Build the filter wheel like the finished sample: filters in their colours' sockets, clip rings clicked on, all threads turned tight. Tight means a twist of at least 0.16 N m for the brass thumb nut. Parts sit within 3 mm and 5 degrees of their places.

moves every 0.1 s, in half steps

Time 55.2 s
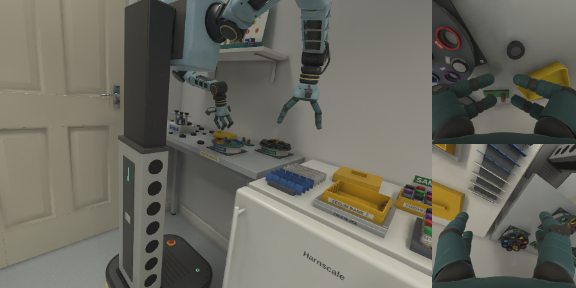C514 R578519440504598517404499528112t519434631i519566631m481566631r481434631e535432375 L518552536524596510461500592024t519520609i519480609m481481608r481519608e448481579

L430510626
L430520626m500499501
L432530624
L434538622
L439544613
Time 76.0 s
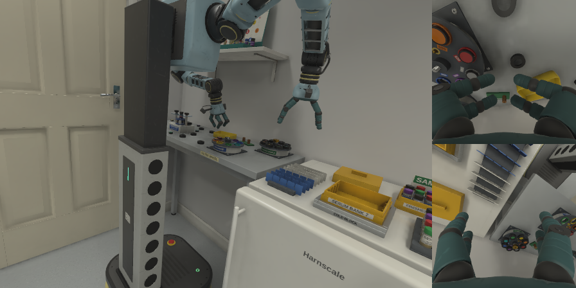C514 R578519440504598517404499528112t519434631i519566631m481566631r481434631e535432375 L513549528525596512457500590024t519520609i519480609m481482608r481518608e449483578

L437468642502488496500m500498501r500502501
L433474640502488496500
L431476640504488496500
L427480640504488496500
L425482639504488496500
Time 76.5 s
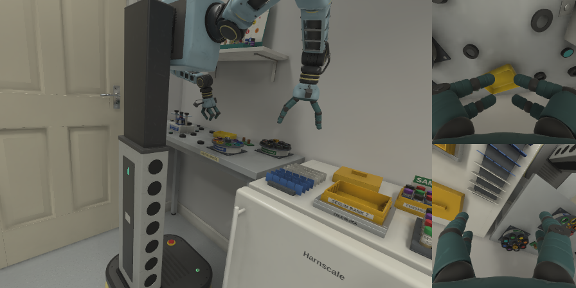C514 R578519440504598517404499528112t519434631i519566631m481566631r481434631e535432375 L499544558527595515450500586024t519520609i519480609m481480609r481520609e424470587

L421484639504488496500
L419484637504488496500
L417486637504488496500
L415488635504486496500
L413490634506486496500
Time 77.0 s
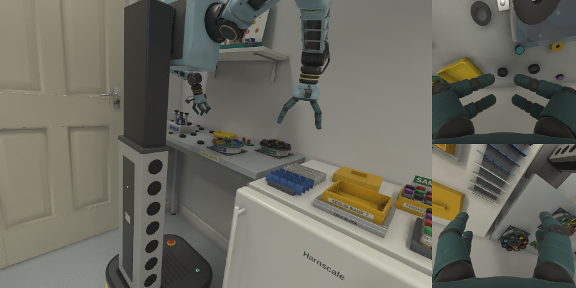C514 R578519440504599517404499528112t519434631i519566631m481566631r481434631e535432375 L486541582528594518444501583024t519520609i519480609m481480609r481520609e402459585

L410492632506486496500
L408498628506486496500
L406504626506486496500
L404516622506486496500
L403530616506486496500
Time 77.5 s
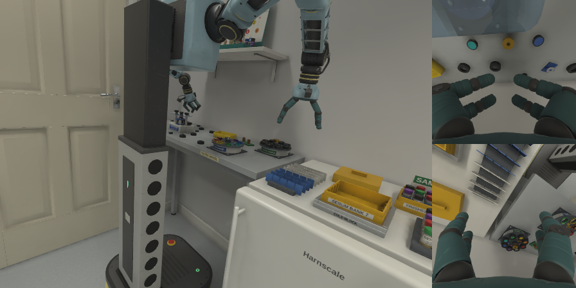C514 R578519440504599517404499528112t519434631i519566631m481566631r481434631e535432375 L467542610529593524436500577024t519520609i519480609m481480609r481520609e389451579

L412554597506488496500
L426576576506490496500
L448590550
L468594527
L483584511502498500500
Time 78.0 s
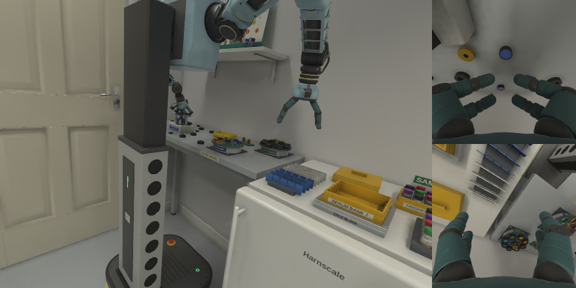C514 R578519440504599517404499528112t519434631i519566631m481566631r481434631e535432375 L456557623530591528432500573024t519520609i519480609m481480609r481520609e390454579

L490570503e534528517
L496550498
L498532498
L498518498
hold
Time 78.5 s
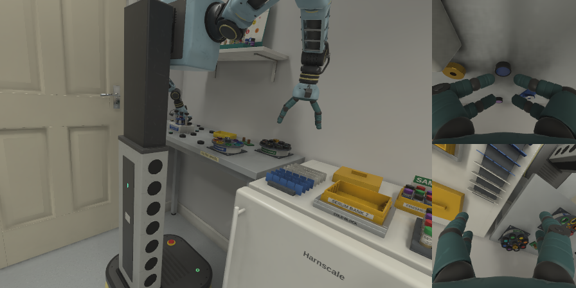C514 R578519440504599517404499528112t519434631i519566631m481566631r481434631e536432375 L455565623530591528432500573024t519520609i519480609m481480609r481520609e395458581

hold
hold
L500500498
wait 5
L500498498
hold
hold
L502504496
L502510496
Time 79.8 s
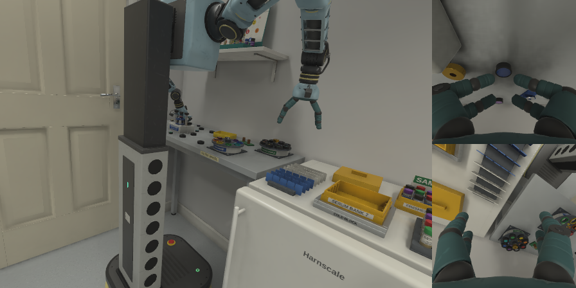C514 R578519440504599517404499528112t519434631i519566631m481566631r481434631e536432375 L455566623530591528432500573024t519520609i519480609m481480609r481520609e395458582

L502512496
hold
hold
hold
hold
Lt500490500i500505500m500505500r500495500
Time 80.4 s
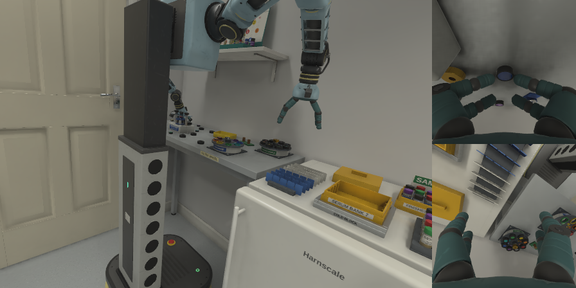C514 R578519440504599517404499528112t519434631i519566631m481566631r481434631e536432375 L456568623530591528432500573024t519520609i519480609m481480609r481520609e396459582

hold
Lt500495500i500505500r500495500
Lt500501500i500501500m500505500r500495500
Lm500505500r500495500
hold
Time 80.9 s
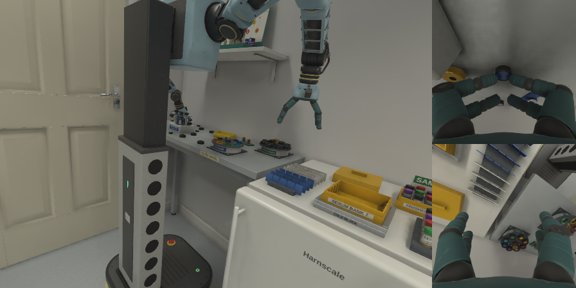C514 R578519440504599517404499528112t519434631i519566631m481566631r481434631e536432375 L456567623530591528432500573014t519514609i519484609m481488609r481512609e396459582

Lt500497498i500504497m500502498r500498498
Lt500496498i500505497r500499498
L498494498m500501498r500499498
L498486498t500496498i500506497r500498498
L500466498t500495498i500507497m500502499
